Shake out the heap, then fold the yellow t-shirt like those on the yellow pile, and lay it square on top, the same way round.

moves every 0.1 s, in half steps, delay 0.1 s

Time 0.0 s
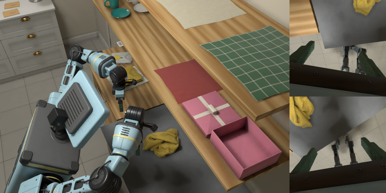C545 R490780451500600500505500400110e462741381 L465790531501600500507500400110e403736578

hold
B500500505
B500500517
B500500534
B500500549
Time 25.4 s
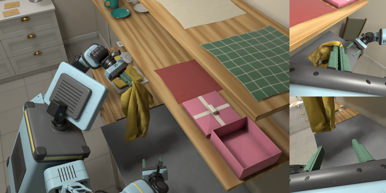C545 R507791436489537592599500511070e456731351 L486721496574542447442500419003e407747571

hold
hold
hold
hold
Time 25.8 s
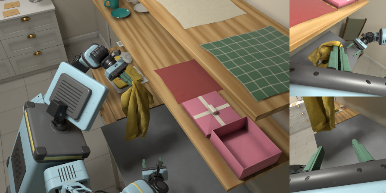C545 R507791436489537592599500511070e456731351 L486722496574542447442500419003e407747571

hold
hold
hold
hold
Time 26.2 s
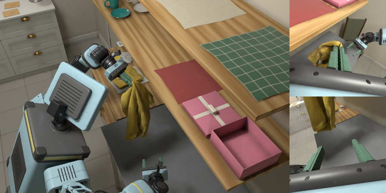C545 R507791436489537592599500511070e456731351 L486722496574542447442500419003e407747571

hold
hold
hold
hold
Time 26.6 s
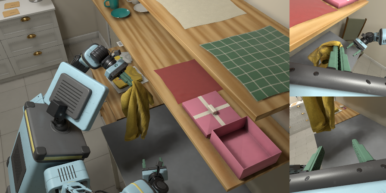C545 R507791436489537592599500511070e456731351 L486722496574542447442500419003e407747571

hold
hold
hold
L502588502
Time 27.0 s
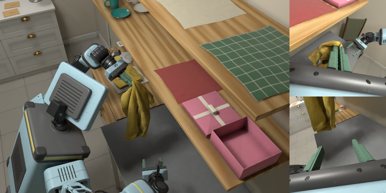C545 R507791436489537592599500511070e456731351 L486722496574542447442500419003e407747571

L502660502e485584556
L500626502
L498528500
L498418496
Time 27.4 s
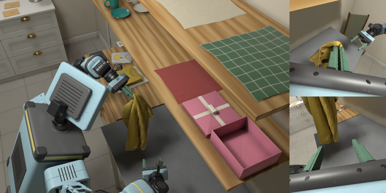C545 R507791436489538592599500511070e455731351 L486744497574541447442500419003e405759578

L498348496e514418448
L496382497e507434459
L498472500e501484490
L505584505e492546533
